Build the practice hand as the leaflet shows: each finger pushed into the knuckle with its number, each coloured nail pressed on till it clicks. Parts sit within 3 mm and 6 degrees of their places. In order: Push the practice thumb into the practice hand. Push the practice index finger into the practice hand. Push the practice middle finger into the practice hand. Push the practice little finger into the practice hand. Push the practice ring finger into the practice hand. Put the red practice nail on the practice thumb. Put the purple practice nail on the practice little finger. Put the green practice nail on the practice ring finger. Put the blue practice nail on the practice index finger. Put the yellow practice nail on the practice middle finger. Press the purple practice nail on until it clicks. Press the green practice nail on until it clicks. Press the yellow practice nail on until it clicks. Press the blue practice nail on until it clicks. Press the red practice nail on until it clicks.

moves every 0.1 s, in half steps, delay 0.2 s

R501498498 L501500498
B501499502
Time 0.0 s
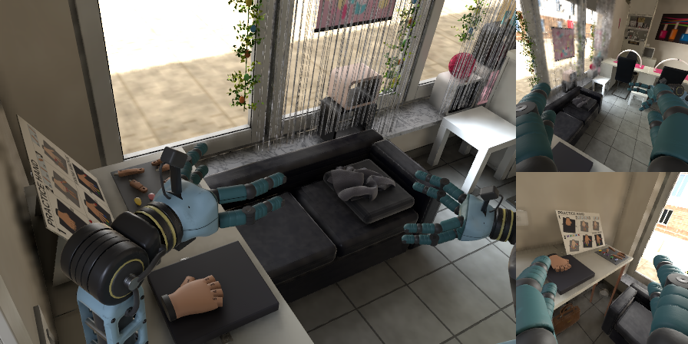C540 R586649409408511538535479591112t519434631i519566631m481566631r481434631e682678338 L499602371559510580580489441112t519566631i519434631m481434631r481566631e471672315

B502496506
R501500498 L501498498 B504491512
B507487518
B509483524
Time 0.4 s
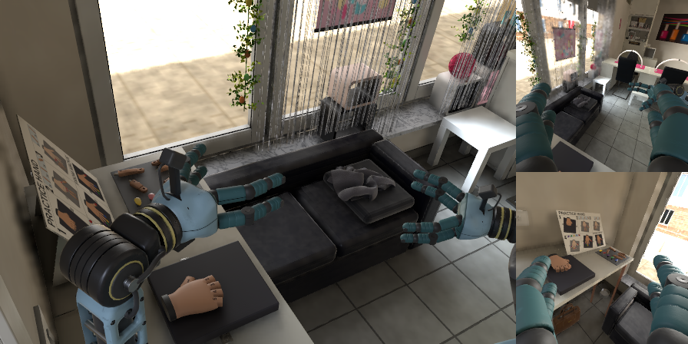C540 R584648410407511536533479592112t519434631i519566631m481566631r481434631e683678341 L498602370558509581581489443112t519566631i519434631m481434631r481566631e472672314

B511479529
B513474535
B516470541
B518467546
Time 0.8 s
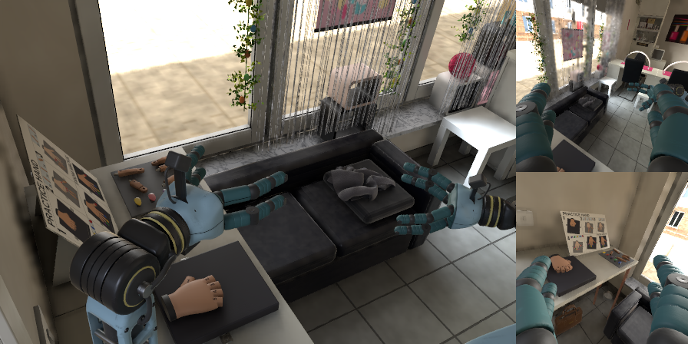C540 R581649417405511528525479594112t519434631i519566631m481566631r481434631e685678357 L499602370551509586586489450112t519566631i519434631m481434631r481566631e477672312

B520464551
B522461556
B524457561
B526454565
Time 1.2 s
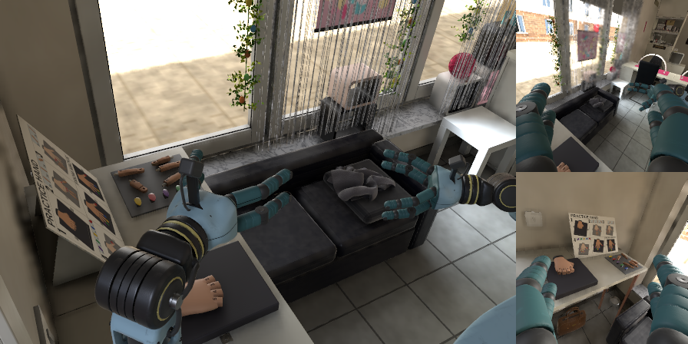C540 R574649428401511513511479597112t519434631i519566631m481566631r481434631e686678384 L500602369537509592593489464112t519566631i519434631m481434631r481566631e487672309

B528452569
B529450572
B530447575
L501500497 B532445578
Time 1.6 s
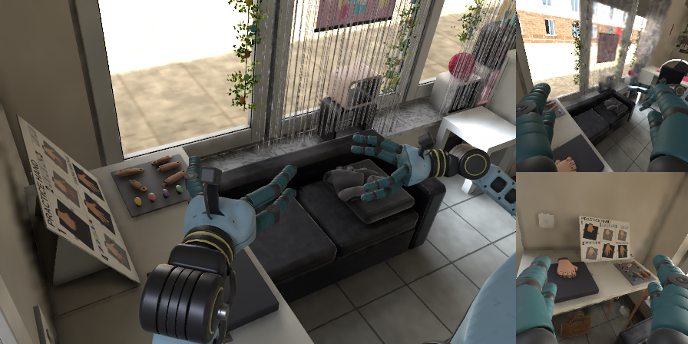C540 R562649441401511493491479597112t519434631i519566631m481566631r481434631e680678421 L501602368518510598598489483112t519566631i519434631m481434631r481566631e500672306

B533444581
B534443583
B535441584
B535440585
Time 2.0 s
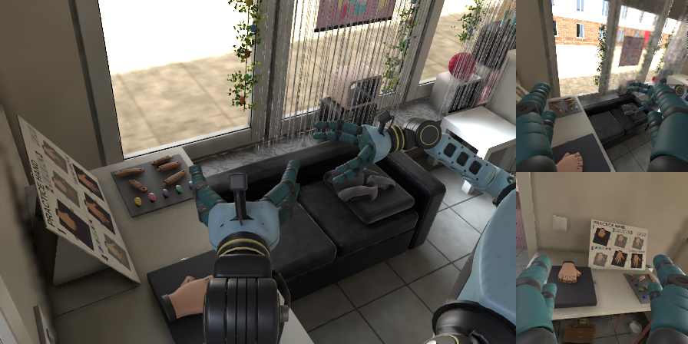C540 R544649453405511469468479592112t519434631i519566631m481566631r481434631e663678461 L503602367494510599599489507112t519566631i519434631m481434631r481566631e517672307

B535440586
B536440587
B536440587
B536440586
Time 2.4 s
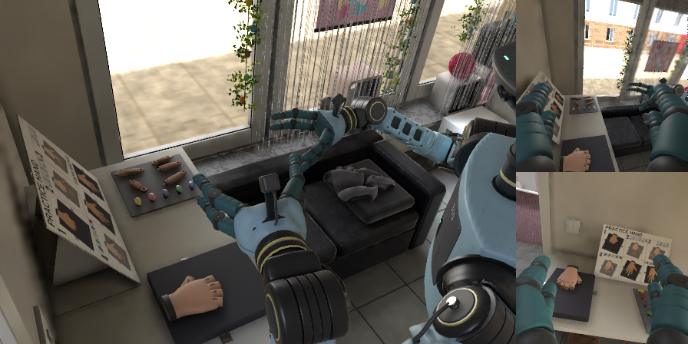C540 R522649460416511446445479581112t519434631i519566631m481566631r481434631e635678499 L504602367469510594594490532112t519566631i519434631m481434631r481566631e533672312

B535441585
B534442583
B533443582
B533444580
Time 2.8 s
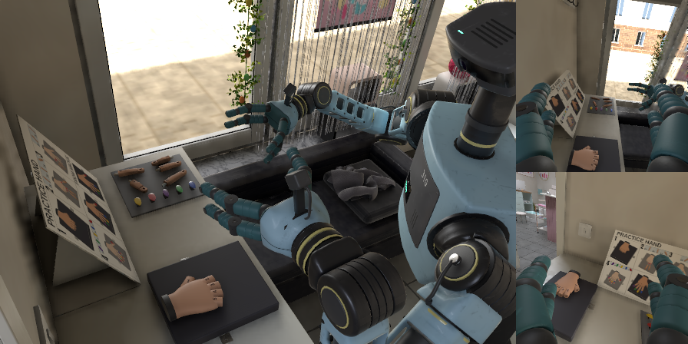C540 R500649462433511427426479564112t519434631i519566631m481566631r481434631e599678528 L506602367446510583583489555112t519566631i519434631m481434631r481566631e548672322

B532446577
B530448574
B528450571
B527453567
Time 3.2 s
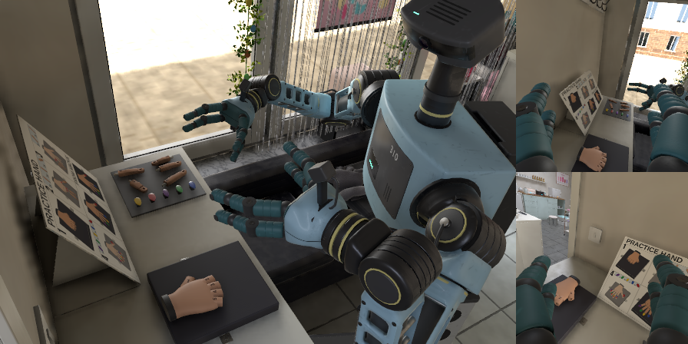C540 R479649458452511413413479545112t519434631i519566631m481566631r481434631e561678546 L507602368428510569568489573112t519566631i519434631m481434631r481566631e559672333

B526456563
B524459559
B521461554
B519465549
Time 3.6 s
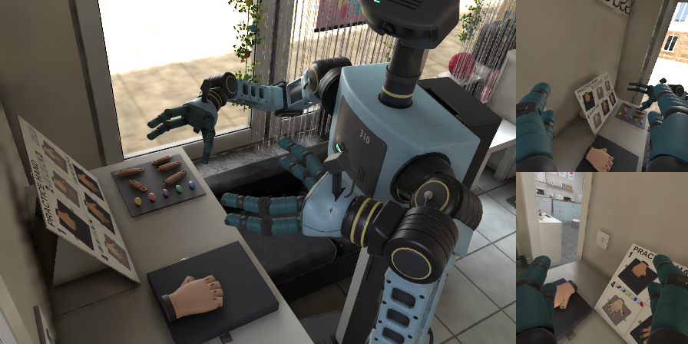C540 R463649452469511405406479528112t519434631i519566631m481566631r481434631e527678553 L508602368416510553553489584112t519566631i519434631m481434631r481566631e565672344

B517469545
B515472539
B512476533
B510480528
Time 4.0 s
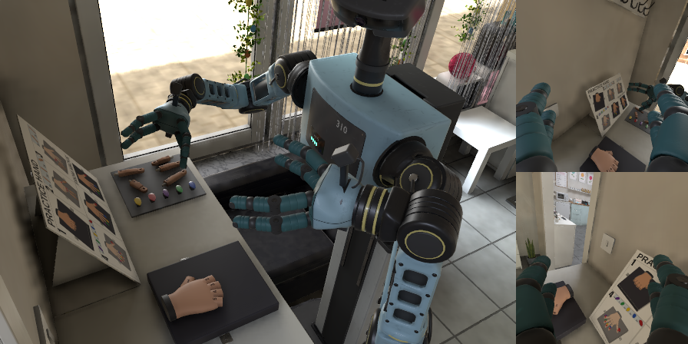C540 R453649445482511402403479515112t519434631i519566631m481566631r481434631e502678555 L509602369410510542541489591112t519566631i519434631m481434631r481566631e569672353

B508484522
B506489516
B504493510
hold
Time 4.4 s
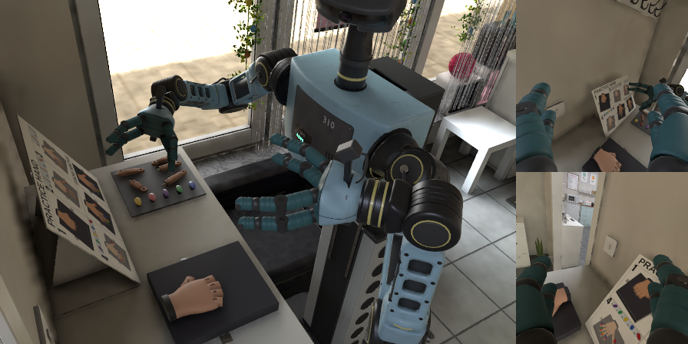C540 R448649442489511401403479508112t519434631i519566631m481566631r481434631e490678554 L509602369407510535534489593112t519566631i519434631m481434631r481566631e570672357

hold
hold
hold
hold
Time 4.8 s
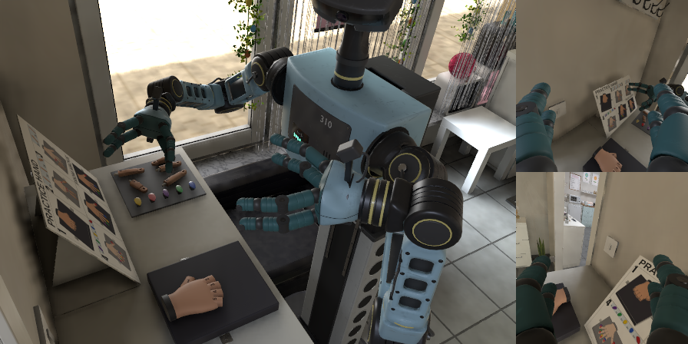C540 R448649441490511401403479508112t519434631i519566631m481566631r481434631e489678554 L509602369407510535534489594112t519566631i519434631m481434631r481566631e570672357

hold
E492504
E469515
E436530
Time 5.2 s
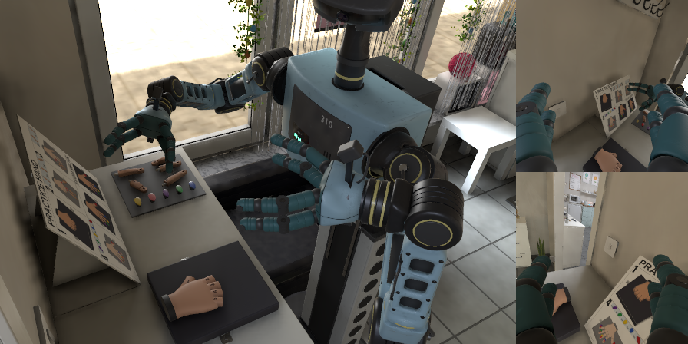C540 R448649441490511401403479508112t519434631i519566631m481566631r481434631e489678554 L509602369407510535534489594112t519566631i519434631m481434631r481566631e570672357

E403546
E381557
E374560
E384555
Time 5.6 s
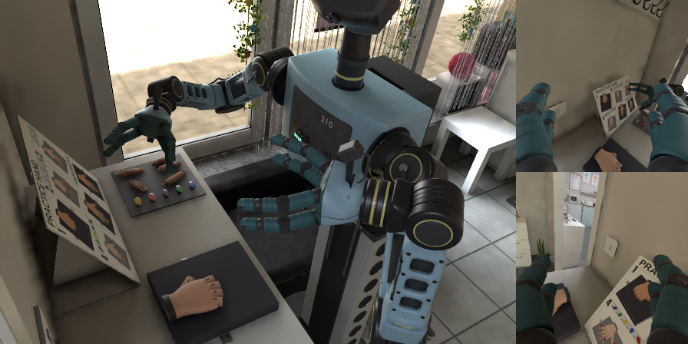C540 R448649441490511401403479508112t519434631i519566631m481566631r481434631e489678554 L509602369407510535534489594112t519566631i519434631m481434631r481566631e570672357

E410543
E446526
hold
hold
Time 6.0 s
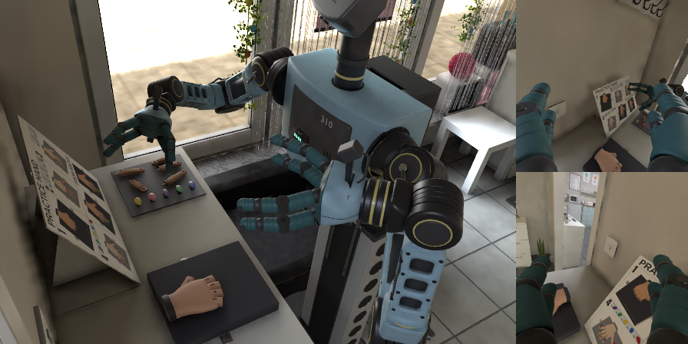C540 R448649441490511401403479508112t519434631i519566631m481566631r481434631e489678554 L509602369407510535534489594112t519566631i519434631m481434631r481566631e570672357

hold
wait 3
R502498502
R502488502e498488500 L502488502e500488500
R502470502e498472500 L502470502e500472500
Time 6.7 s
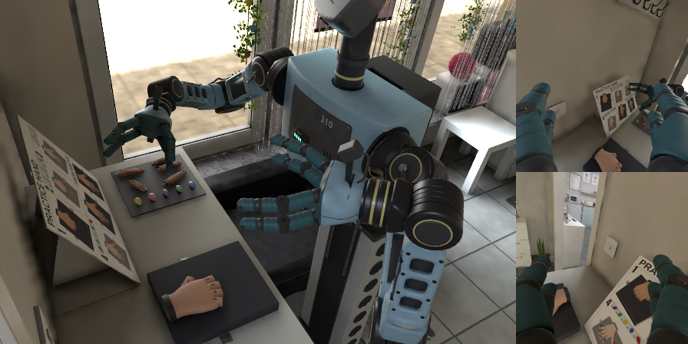C540 R448649441490511401403479508112t519434631i519566631m481566631r481434631e489678554 L509602369407510535534489594112t519566631i519434631m481434631r481566631e570672357

R502452500e496456499 L504450503e498452498
R504440501e494446499 L504440501e499442496
R504438501e494444499 L504438501e499440496
R504446503e500448500 L502446500e500448500
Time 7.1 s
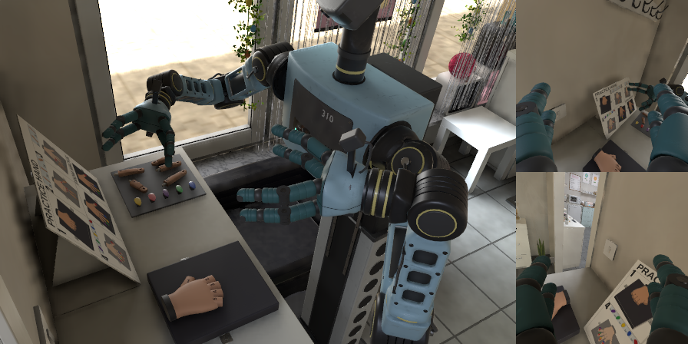C540 R448642441490511401403479508112t519434631i519566631m481566631r481434631e488671554 L509595369407510535534489594112t519566631i519434631m481434631r481566631e570665357

R502462502e506458499 L502464502e501464506
L502482502
hold
hold
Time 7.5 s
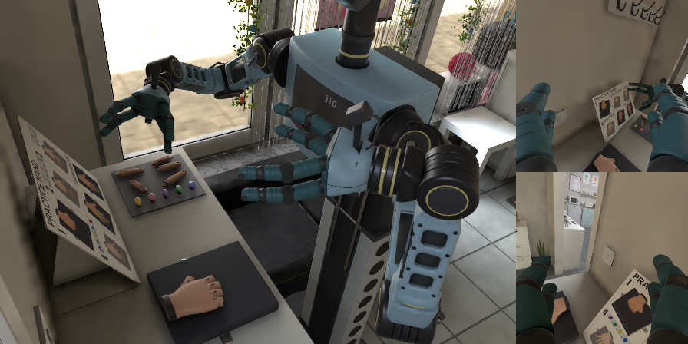C540 R448635441490511401403479508112t519434631i519566631m481566631r481434631e489664554 L509588369407510535534489594112t519566631i519434631m481434631r481566631e570658357

hold
Rt500506500i500499499m500499499r500501499
Rt500512502i500494501m500494501r500506501
Rt500529505i500483505m500483505r500517505
Rt500530502i500483504m500483504r500517504
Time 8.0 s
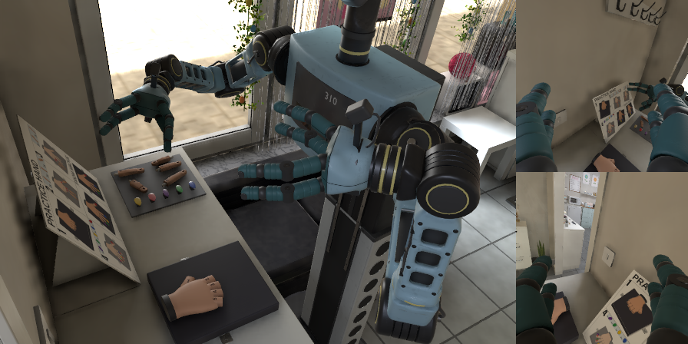C540 R448635441490511401403479508107t519440632i519564631m481564631r481436631e489664554 L509588369407510535534489594112t519566631i519434631m481434631r481566631e570658357

Rt500524499i500483503m500483503r500517503
Rt500515497i500484502m500484502r500516502
Rt500509497i500486501m500486501r500514501
Ri500489500m500489500r500511500
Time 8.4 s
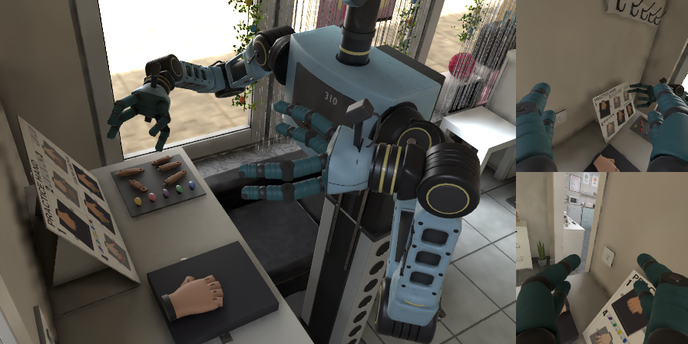C540 R448635441490511401403479508056t519472633i519544636m481544636r481456636e489664554 L509588369407510535534489594112t519566631i519434631m481434631r481566631e570658357

Rt500503499i500493499m500493499r500507499
Ri500494499m500494499r500506499
Ri500495498m500495498r500505498
Ri500495498m500495498r500505498
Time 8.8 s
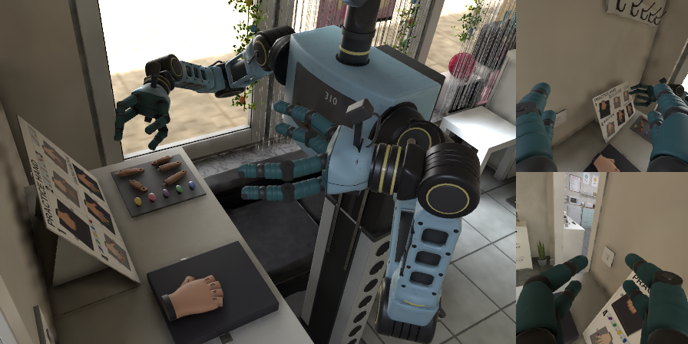C540 R448635441490511401403479508040t519477631i519533635m481533635r481467635e489664554 L509588369407510535534489594112t519566631i519434631m481434631r481566631e570658357

Ri500495498m500495498r500505498
Ri500495498m500495498r500505498
Ri500495498m500495498r500505498
Ri500495498m500495498r500505498
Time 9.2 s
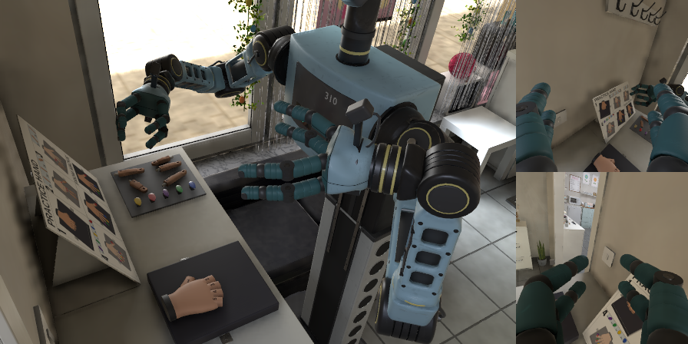C540 R448635441490511401403479508033t519477631i519527633m481527633r481473633e489664554 L509588369407510535534489594112t519566631i519434631m481434631r481566631e570658357

R504498503
hold
hold
hold
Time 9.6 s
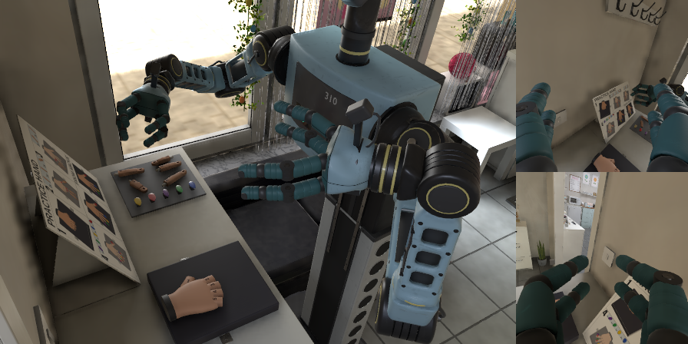C540 R448635441490511401403479508029t519477631i519523631m481523631r481477631e489664554 L509588369407510535534489594112t519566631i519434631m481434631r481566631e570658357

hold
R500498502500502502500
R492496501499504508500
R482494501498510516500
R469490501498516526500
R457484501496522536500e492494501
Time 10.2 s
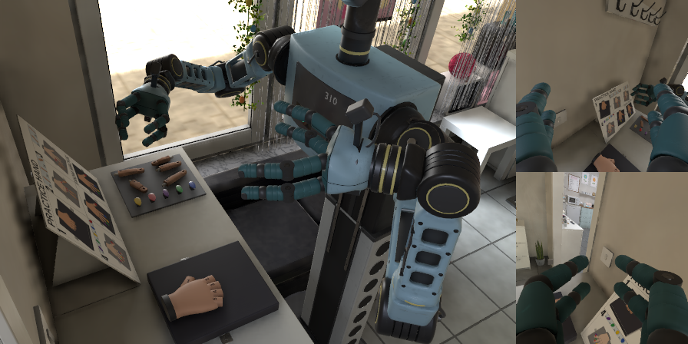C540 R447634441487510401404475510029t519477631i519522631m481522631r481478631e489664554 L509588369407510535534489594112t519566631i519434631m481434631r481566631e570658357

R449474502497526548500e490490502
R443464505495530560500e490490500
R444452510493534572500e490492498
R452440511491534584500e490494498
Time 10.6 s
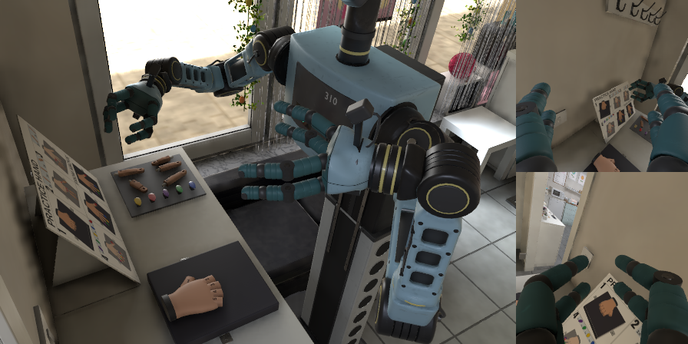C540 R438631441472503404415452523029t519478631i519522631m481522631r481478631e487663554 L509588369407510535534489594112t519566631i519434631m481434631r481566631e570658358

R466426511491534596500e488492498
R488416510491530608500e486492498
R515412506494526618500e486492498
R549416499496518629500
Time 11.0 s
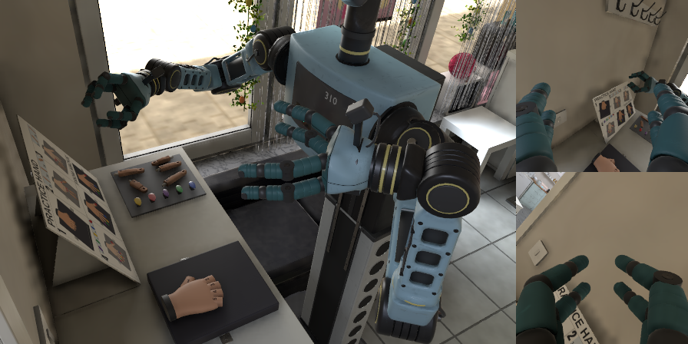C540 R430619443459480411456419539029t519478631i519522631m481522631r481478631e485661554 L509588369407510535534489594112t519566631i519434631m481434631r481566631e570658358

R582430490501510638500
R612456481506502645500e484488498
R636492472511494649500e484486498
R653536467521484653500e482484497
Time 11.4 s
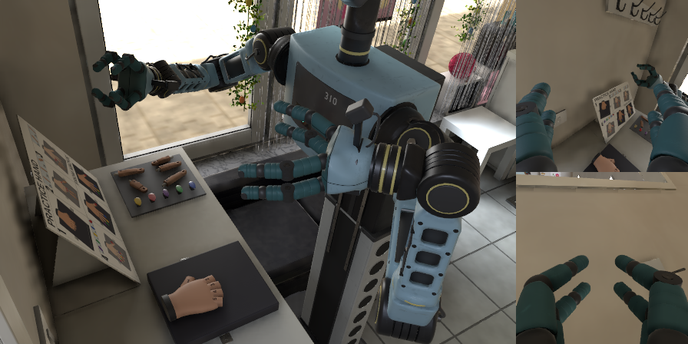C540 R441606442478453414527413540029t519478631i519522631m481522631r481478631e483659554 L509588369407510535534489594112t519566631i519434631m481434631r481566631e570658357

R655588465531476655500e482482499
R642638473541468654500e482480501
R617682488552464650500e482478501
R580716508563462645500e480476501
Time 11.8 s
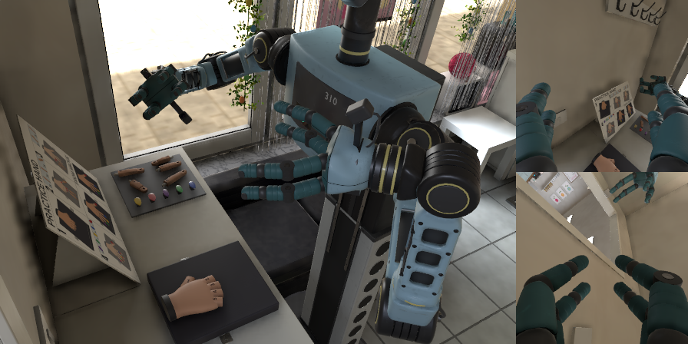C540 R467617436526468409584460538029t519478631i519522631m481522631r481478631e481657554 L509588369407510535534489594112t519566631i519434631m481434631r481566631e570658357

R538736532574462639500e480476501
R493738560583462630500e478476499
R450724587589466621500e482478499
R414698610592472609500e482480499
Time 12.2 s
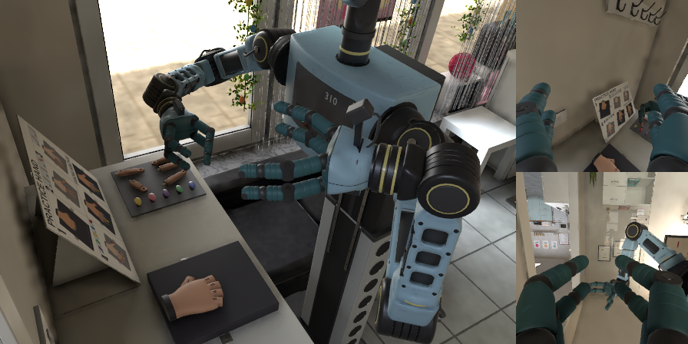C540 R477656439546533417584515552029t519478631i519522631m481522631r481478631e478654555 L509588369407510535534489594112t519566631i519434631m481434631r481566631e570658357

R389664629594478601500e484482498
R375626639593486591500e484484496
R373586642590492583500e486486496
R377552641584498574500e488488496
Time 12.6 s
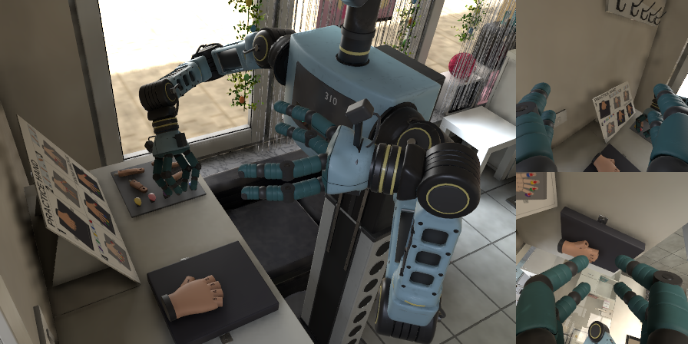C540 R460687459517588455561526575029t519478631i519522631m481522631r481478631e476651555 L509588369407510535534489594112t519566631i519434631m481434631r481566631e570658357

R386522632577502565500e490492496
R402500620570506557500e493494495
R419484605561508548500e493496495
R436476587550508540500e495498495
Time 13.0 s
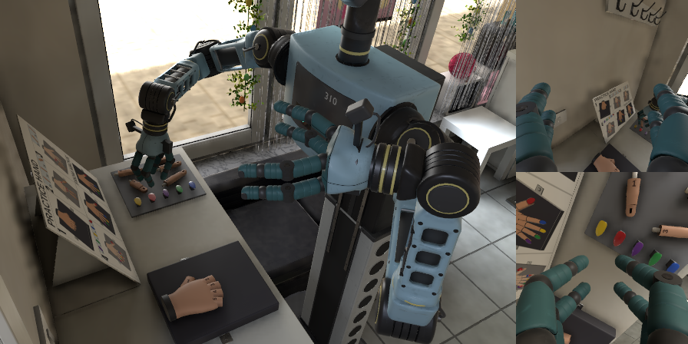C540 R439694483480598498553512584029t519478631i519522631m481522631r481478631e475648556 L509588369407510535534489594112t519566631i519434631m481434631r481566631e570658357

R453476570540508532500e495500493
R466478551531508525500
R481484533520506517500
R491490517
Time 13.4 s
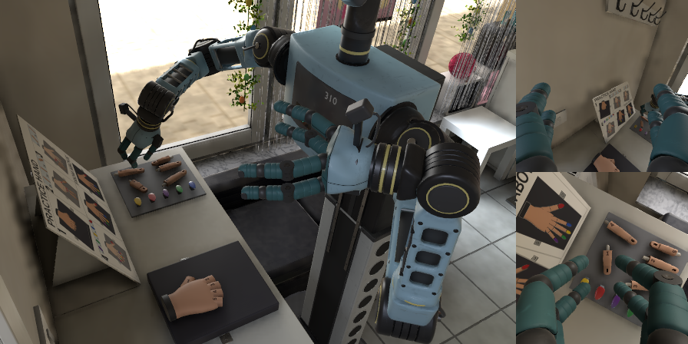C540 R429690496462589524555502583029t519478631i519522631m481522631r481478631e475647556 L509588369407510535534489594112t519566631i519434631m481434631r481566631e570658357

hold
hold
hold
R502512500
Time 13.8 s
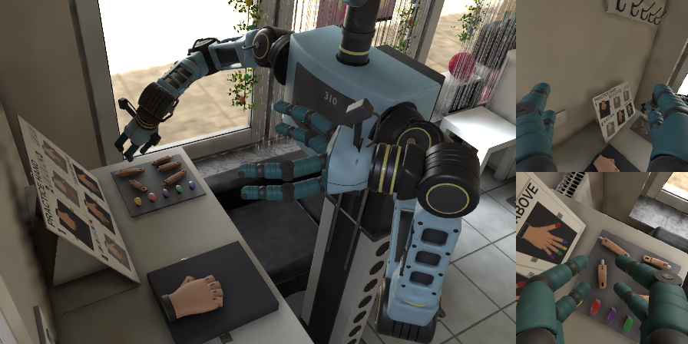C540 R428689498459587528556500583029t519478631i519522631m481522631r481478631e474647556 L509588369407510535534489594112t519566631i519434631m481434631r481566631e570658357

R502526500e496494499
R504546501
R502558502
R502568502498500498500
R502568502
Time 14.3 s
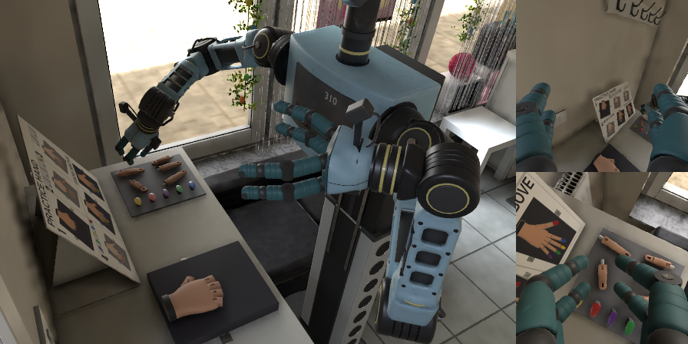C540 R428694498459587528556500583029t519478631i519522631m481522631r481478631e474647556 L509588369407510535534489594112t519566631i519434631m481434631r481566631e570658357

R504560501
R504548501
R502528500
hold
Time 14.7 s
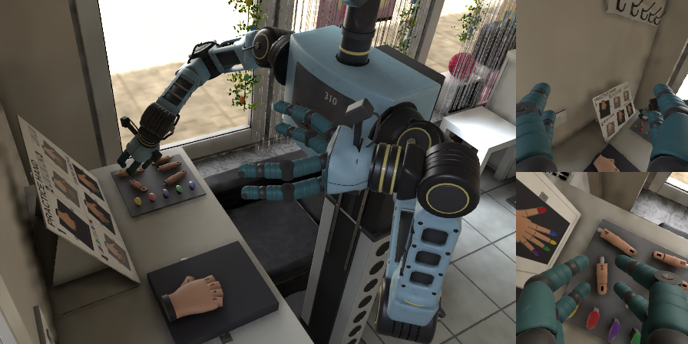C540 R428705498460587528557500582029t519478631i519522631m481522631r481478631e476650555 L509588369407510535534489594112t519566631i519434631m481434631r481566631e570658357

hold
hold
hold
R499510504
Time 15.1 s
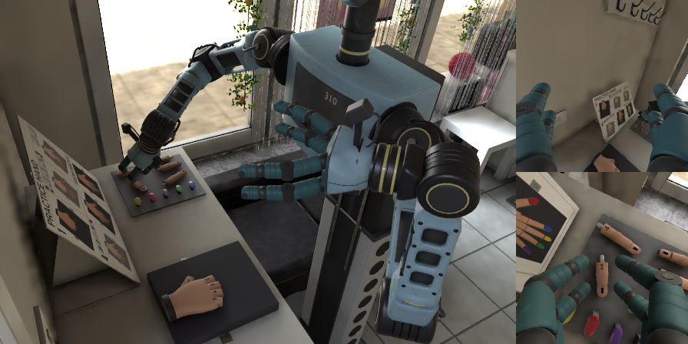C540 R428708498460587528556500583029t519478631i519522631m481522631r481478631e476651555 L509588369407510535534489594112t519566631i519434631m481434631r481566631e570658357

R497524506
R495540505
R495548505
R499544504
R500532502
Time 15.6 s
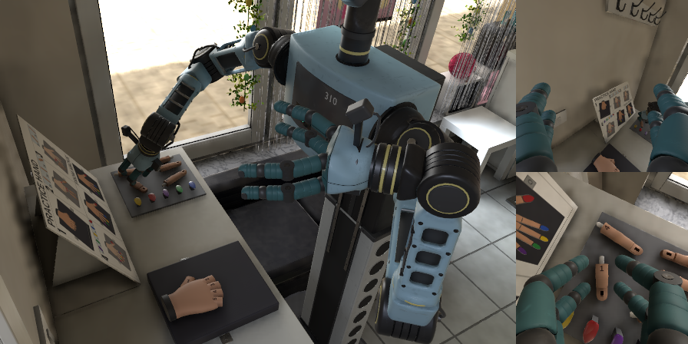C540 R427713499460587528556500583029t519478631i519522631m481522631r481478631e476652554 L509588369407510535534489594112t519566631i519434631m481434631r481566631e570658357

R502518502
R502508500
hold
hold
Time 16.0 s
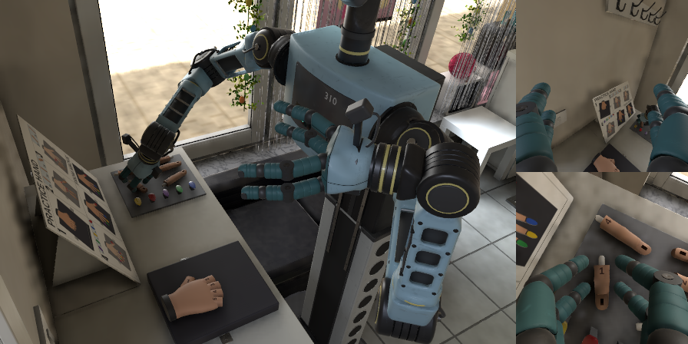C540 R426718499460587528556500583029t519478631i519522631m481522631r481478631e477654553 L509588369407510535534489594112t519566631i519434631m481434631r481566631e570658357

hold
Rm500495500r500505500
Rm500492499r500508499
hold
Rm500492498r500508498
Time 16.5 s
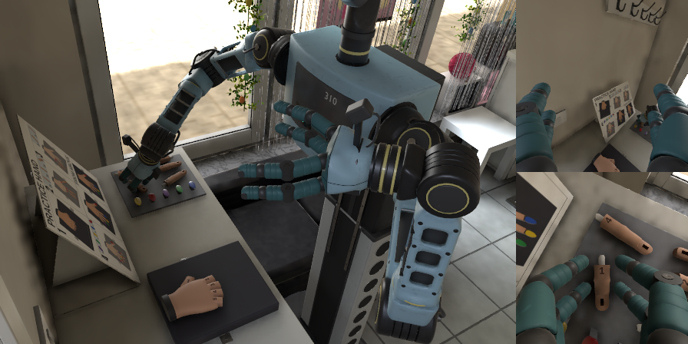C540 R426718499460587528556500583029t519478631i519522631m481519631r481481631e477654553 L509588369407510535534489594112t519566631i519434631m481434631r481566631e570658357

Rm500492498r500508498
Rm500491497r500509497
Rm500492497
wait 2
R502488502
R502474502
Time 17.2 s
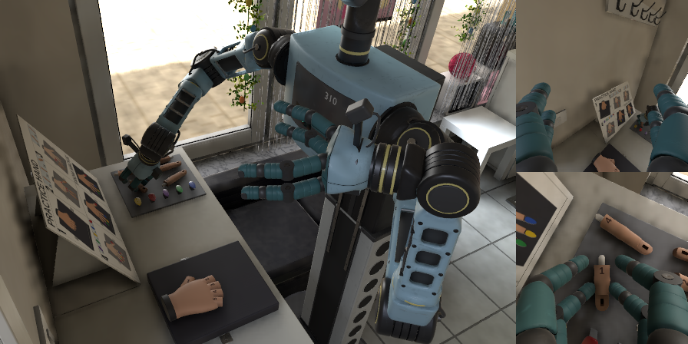C540 R426718499460587528556500583029t519478631i519522631m481516631r481484631e477654553 L509588369407510535534489594112t519566631i519434631m481434631r481566631e570658357

R502454500
R502442500
R502440500
R502450500
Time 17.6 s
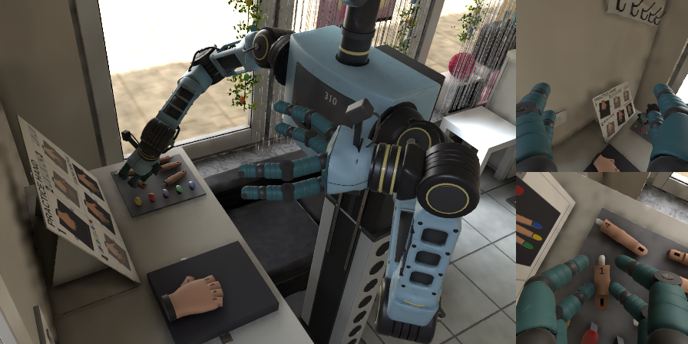C540 R426712499459587527556500583029t519478631i519522631m481516631r481484631e476651555 L509588369407510535534489594112t519566631i519434631m481434631r481566631e570658357

R502468500
hold
hold
hold
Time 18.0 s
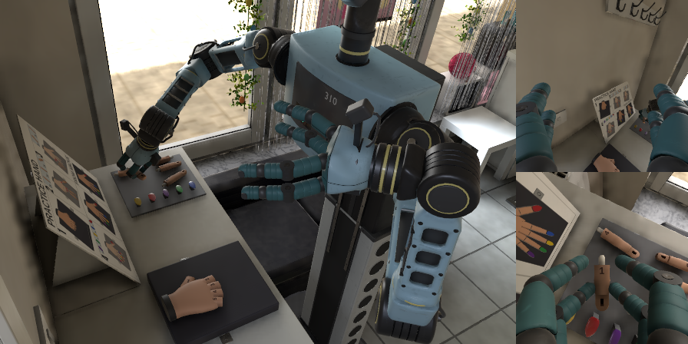C540 R427706499460587527556500583029t519478631i519522631m481516631r481484631e475649555 L509588369407510535534489594112t519566631i519434631m481434631r481566631e570658357

hold
R502484500
R505472495500496500500
R514470476500482500500
R527480454500464500500
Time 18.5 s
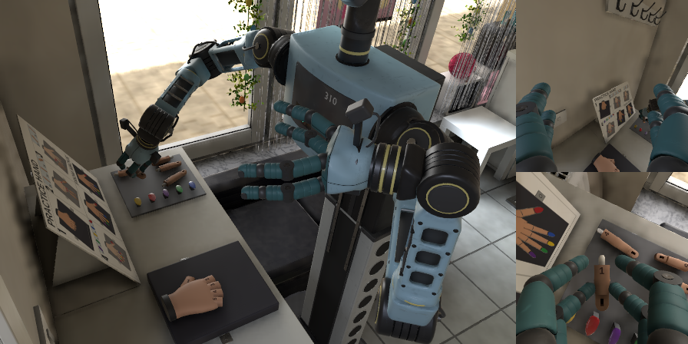C540 R427704499459587527556500583029t519478631i519522631m481516631r481484631e475648556 L509588369407510535534489594112t519566631i519434631m481434631r481566631e570658357

R542490428500446500500
R553494409500432500500
R558496398500424500500
R563498394500422500500
